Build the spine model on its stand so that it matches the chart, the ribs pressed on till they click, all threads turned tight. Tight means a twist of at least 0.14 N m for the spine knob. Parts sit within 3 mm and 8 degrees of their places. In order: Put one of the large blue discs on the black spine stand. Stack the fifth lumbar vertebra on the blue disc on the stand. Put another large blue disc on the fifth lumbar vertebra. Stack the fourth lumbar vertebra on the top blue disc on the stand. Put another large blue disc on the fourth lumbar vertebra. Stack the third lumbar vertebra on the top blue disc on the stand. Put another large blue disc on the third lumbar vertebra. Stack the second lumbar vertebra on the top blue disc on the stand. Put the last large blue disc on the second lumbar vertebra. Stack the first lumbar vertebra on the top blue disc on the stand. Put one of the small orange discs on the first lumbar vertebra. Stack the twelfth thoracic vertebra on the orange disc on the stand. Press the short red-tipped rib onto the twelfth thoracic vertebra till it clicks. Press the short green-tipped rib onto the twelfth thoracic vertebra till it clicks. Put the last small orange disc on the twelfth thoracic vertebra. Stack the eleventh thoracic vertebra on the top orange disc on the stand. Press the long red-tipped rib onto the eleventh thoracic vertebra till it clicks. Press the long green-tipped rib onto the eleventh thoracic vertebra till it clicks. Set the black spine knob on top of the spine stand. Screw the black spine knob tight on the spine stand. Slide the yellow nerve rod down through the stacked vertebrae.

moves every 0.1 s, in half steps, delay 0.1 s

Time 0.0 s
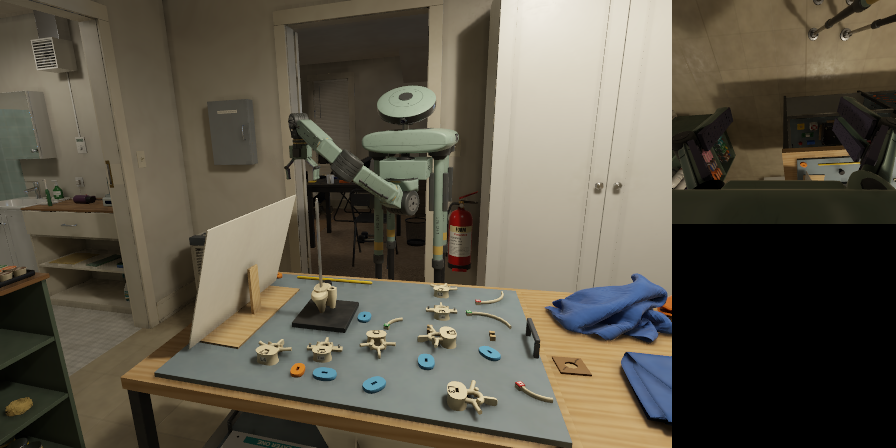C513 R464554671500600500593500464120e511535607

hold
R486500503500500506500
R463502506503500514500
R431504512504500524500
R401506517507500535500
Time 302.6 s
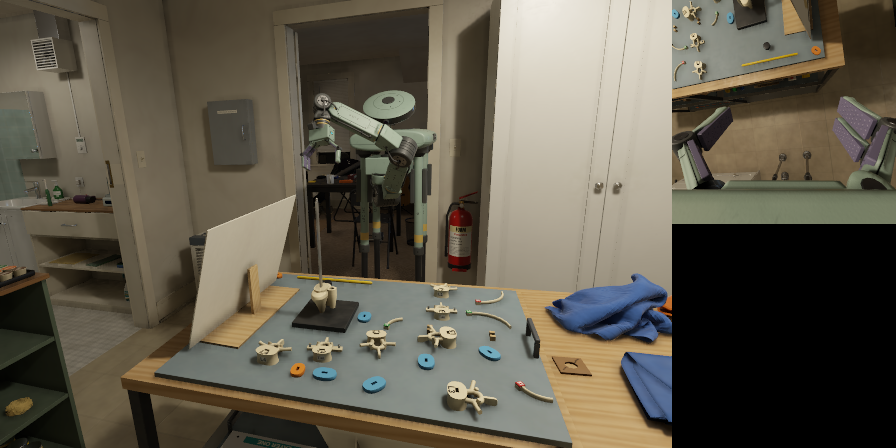C513 R488534605497589454411518541120e567526633

hold
hold
hold
hold
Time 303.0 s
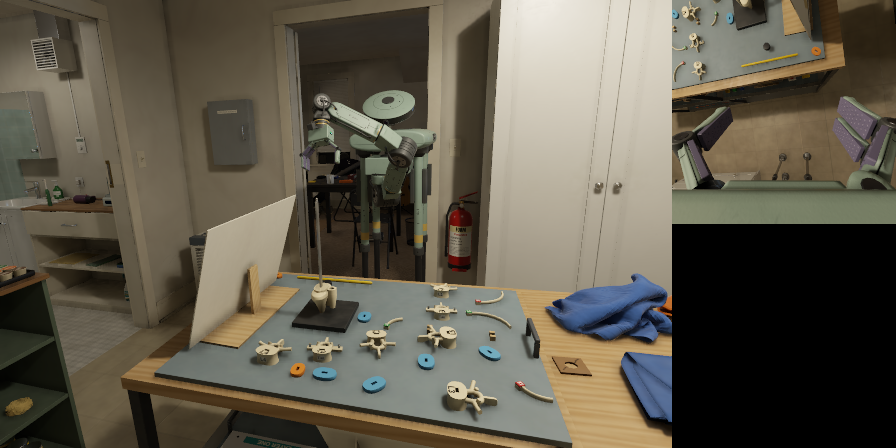C513 R487534605497589454411518541120e567526633

B502500500
B511500500
B525500500
B541500500
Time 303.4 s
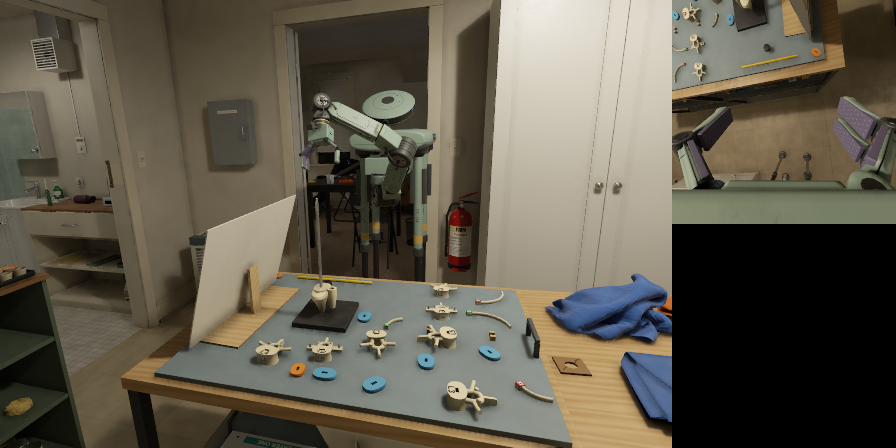C513 R486533601497589454411518541120e565526629

B553499501
B559499501
B558499500
B553500500
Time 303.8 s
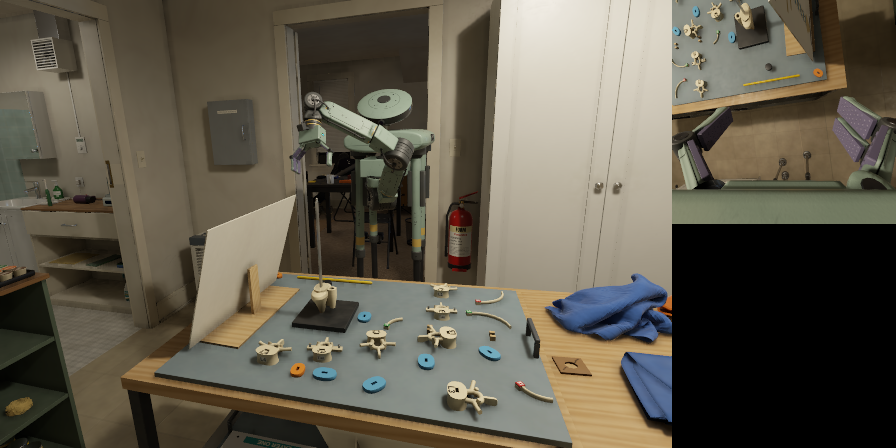C513 R479534582497589454411518541120e560526613

B543500500
B529500500
hold
hold
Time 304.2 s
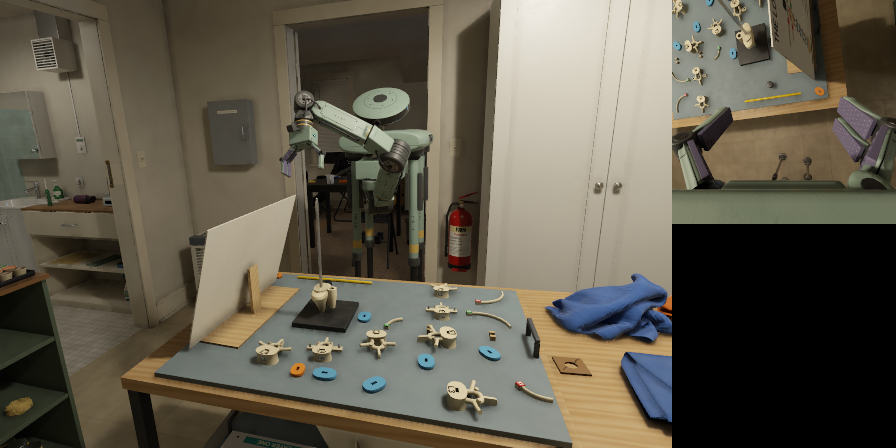C513 R474535566497589455411518541120e553526595

hold
hold
hold
hold
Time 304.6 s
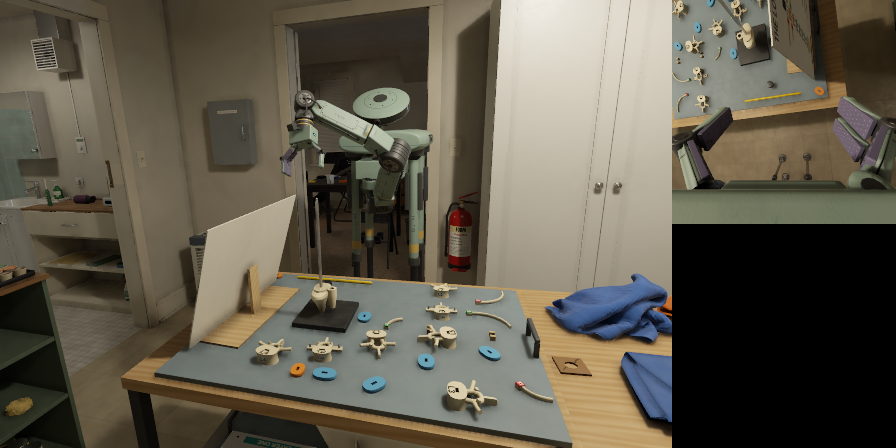C513 R474534567497589454411518541120e553526595

hold
hold
hold
B496500500
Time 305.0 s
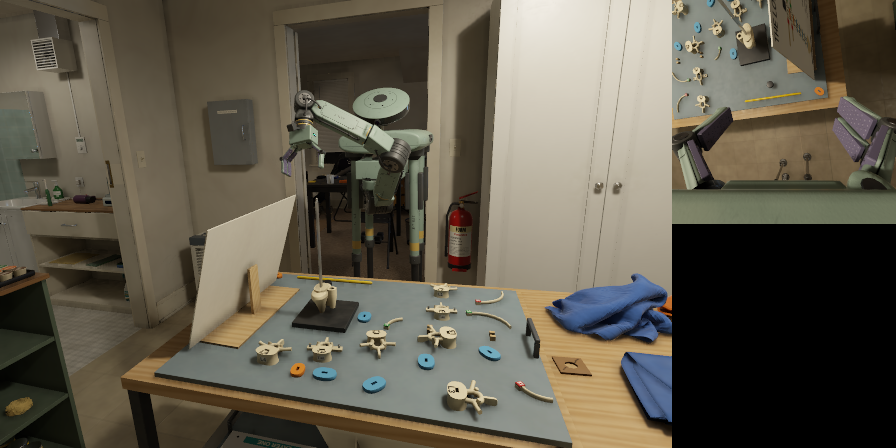C513 R474534567497589454411518541120e553526595

B485500500
B469500500
B455500500
B445500500
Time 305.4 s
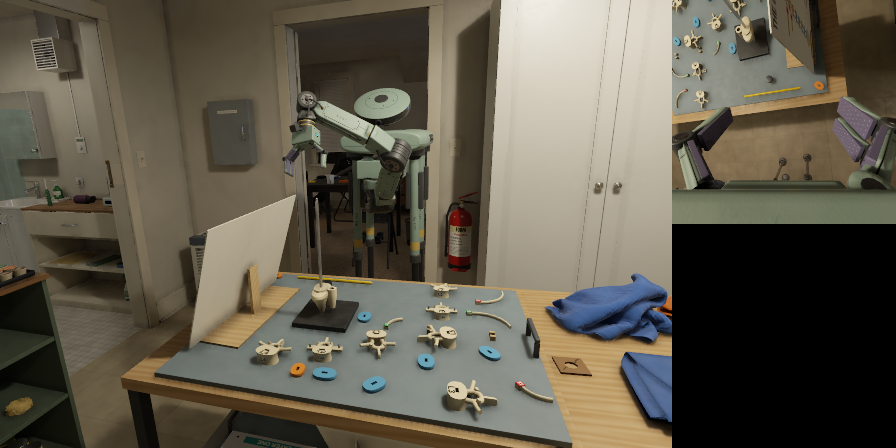C513 R477534577497589455411518541120e557526605

B440500500
B442500500
B450500501
B462500501
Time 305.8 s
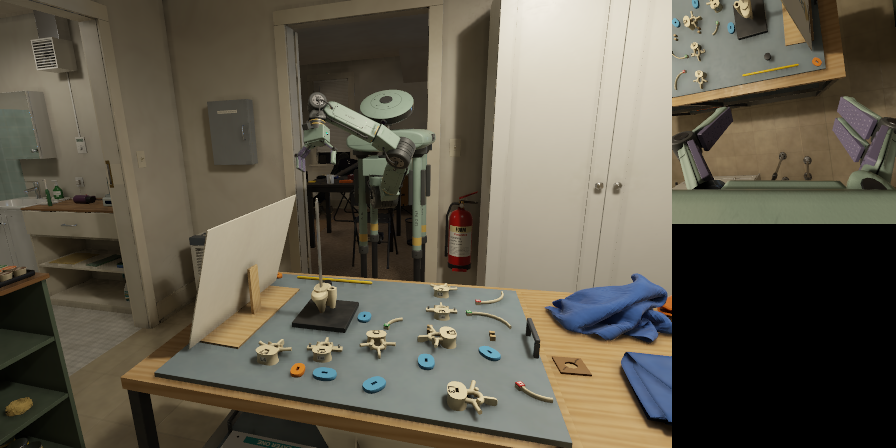C513 R486534600497589454411518541120e565526627

B477500500
hold
hold
hold
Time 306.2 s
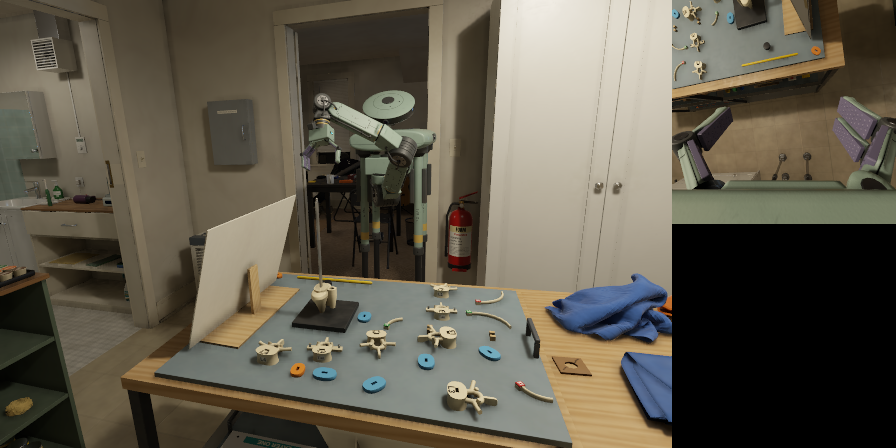C513 R487534605497589454411518541120e567526633

hold
hold
hold
hold
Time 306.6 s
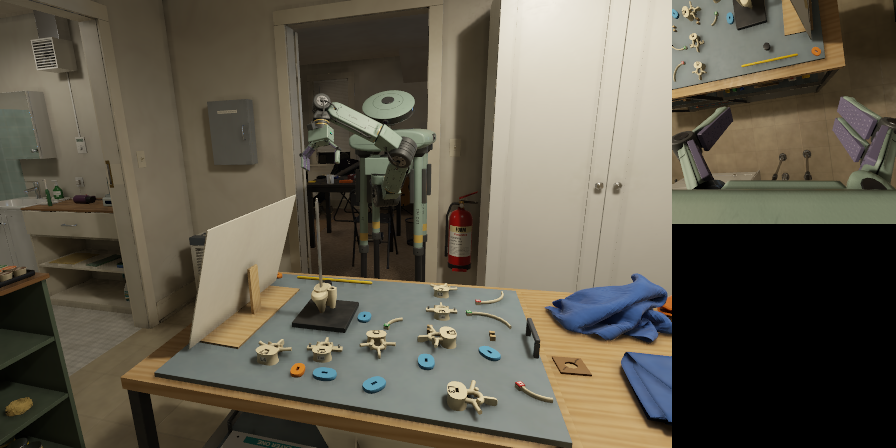C513 R487534605497589454411518541120e567526633

B503500500
B512500500
B527500500
B543499500
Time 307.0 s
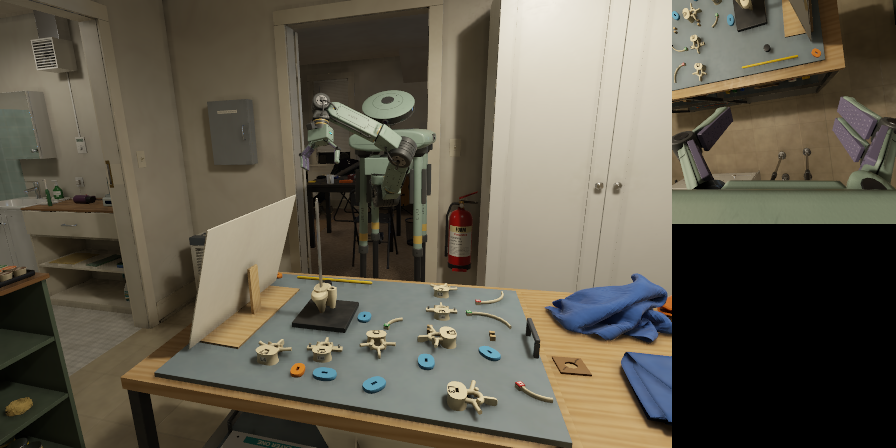C513 R486534601497589454411518541120e565526628

B555499500
B560499500
B558499499
B553499499
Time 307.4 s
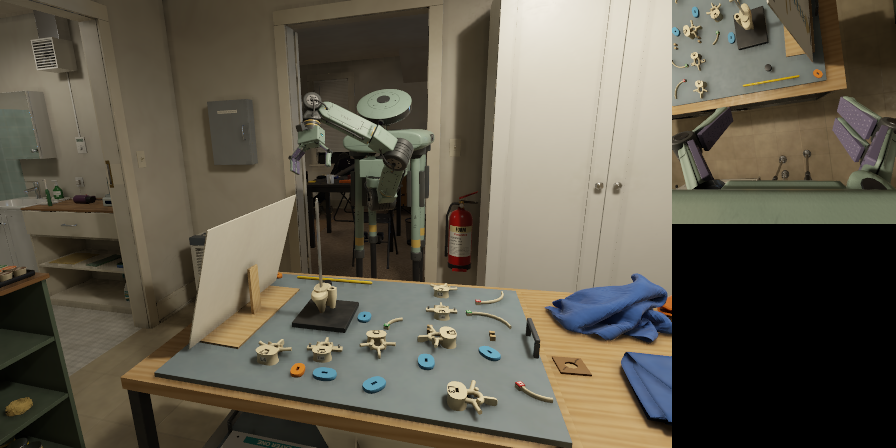C513 R478534578497589454411518541120e557526606

B541499500
B527500500
hold
hold
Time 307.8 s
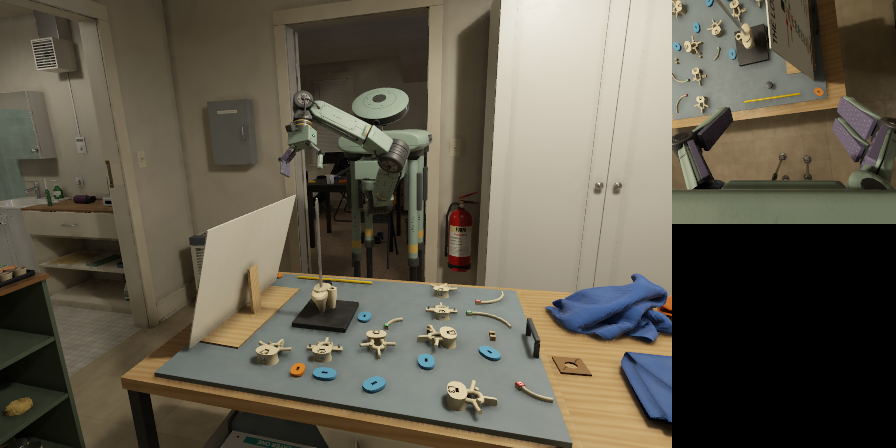C513 R473534566497589455411518541120e552526594

hold
hold
hold
hold
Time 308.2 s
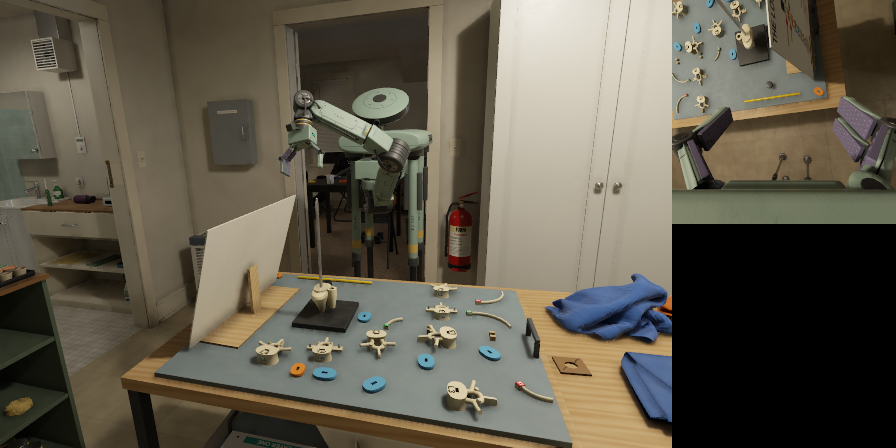C513 R473534567497589454411518541120e552526595

hold
B499500500
B490500500
B476500500
B460500500
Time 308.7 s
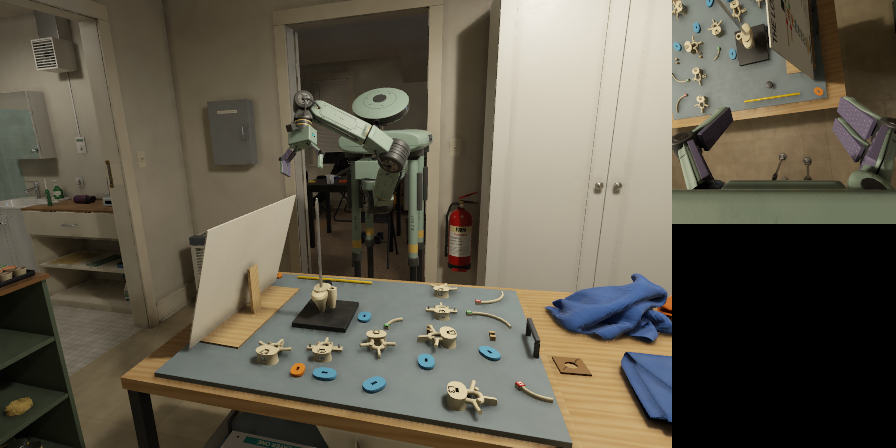C513 R473535568497589455411518541120e553526596

B449500500
B442500500
B442500500
B447500500
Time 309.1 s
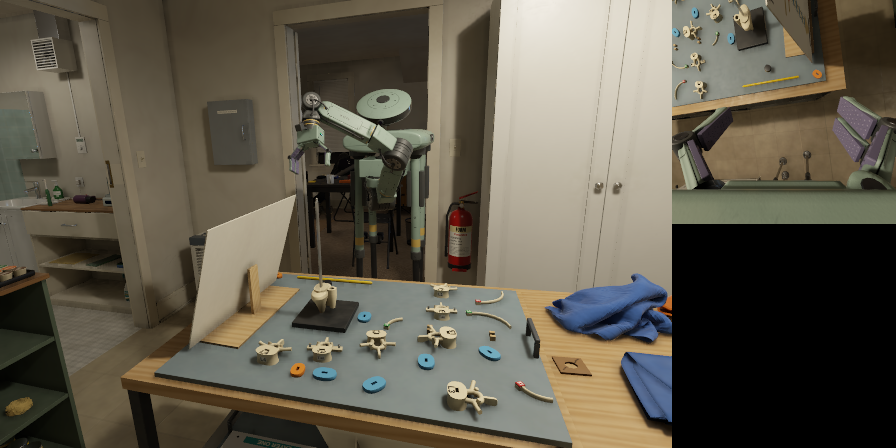C513 R481534590497589454411518541120e561526620

B455500500
B471500500
B486500500
hold
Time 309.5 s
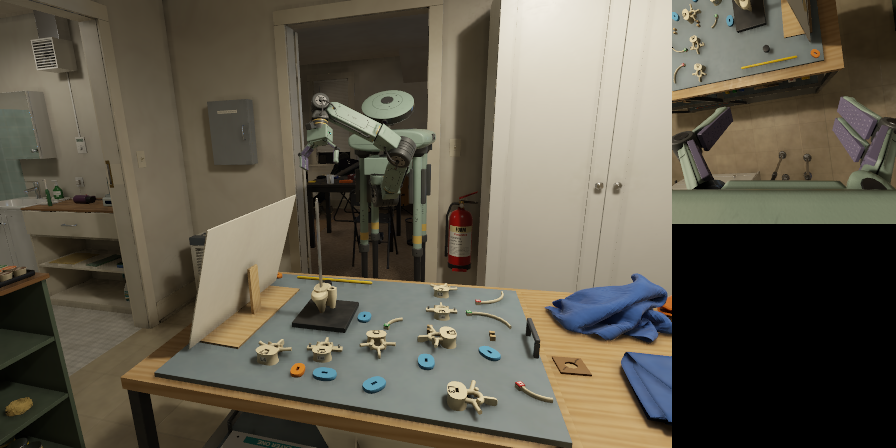C513 R487534605497589454411518541120e566526633

hold
hold
hold
hold
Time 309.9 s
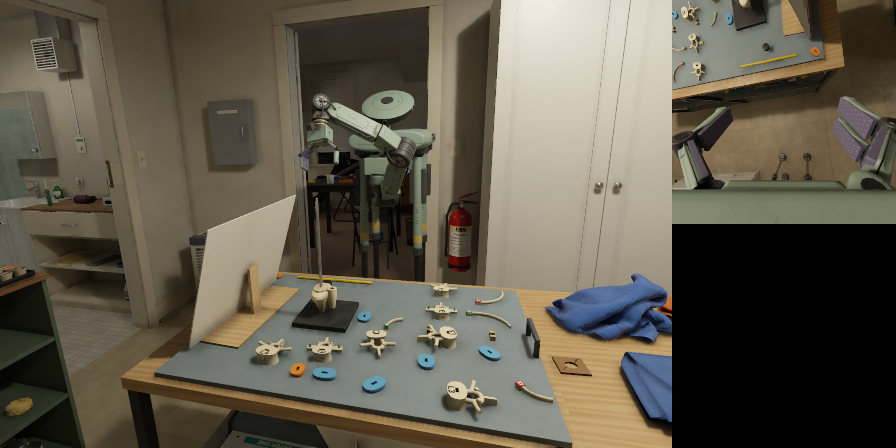C513 R486534605497589454411518541120e566526633

hold
B501500500
B508500500
B521500500
B537500500
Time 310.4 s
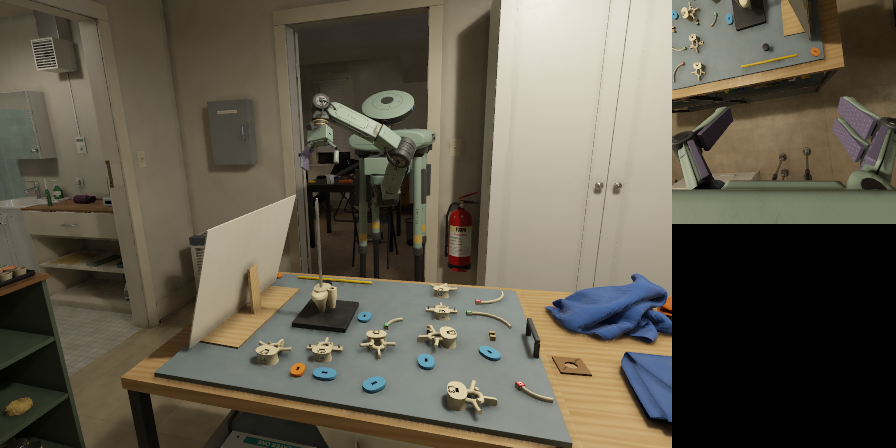C513 R486534603497589454411518541120e565526629

B550500500
B558499500
B559499500
B554500500
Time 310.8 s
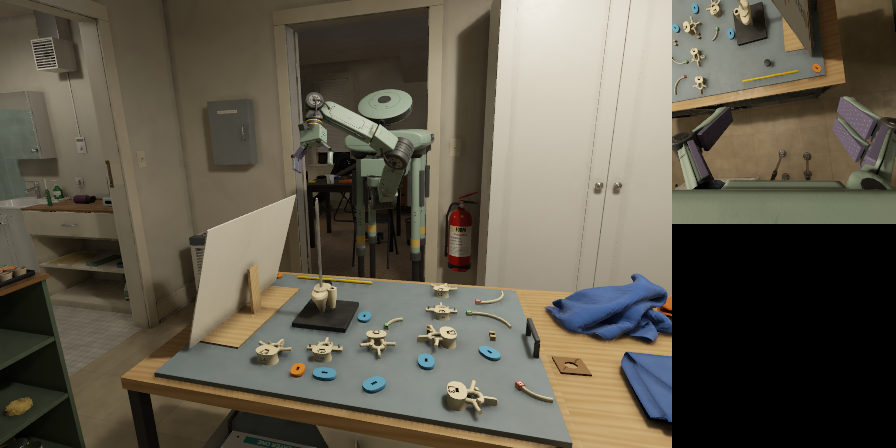C513 R479534583497589454411518541120e557526608

B545500500
B532500500
B516500500
hold
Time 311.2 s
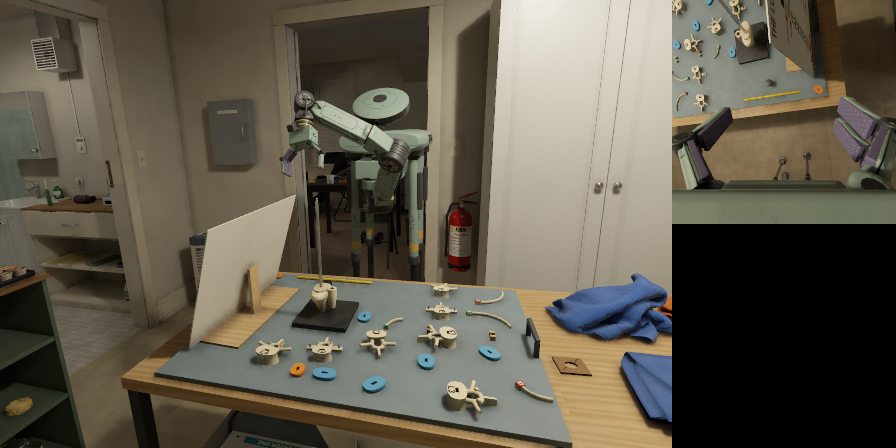C513 R473534567497589455411518541120e552526595

hold
hold
hold
hold
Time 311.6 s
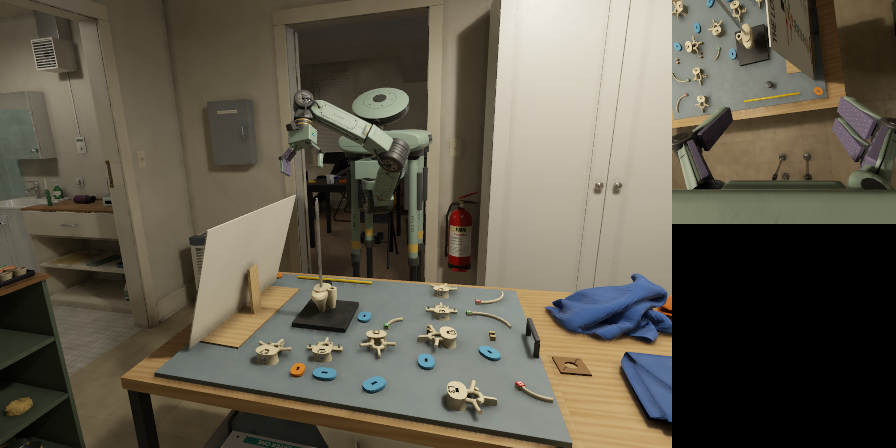C513 R473534568497589454411518541120e552526595

hold
B500500500
B494500500
B481500500
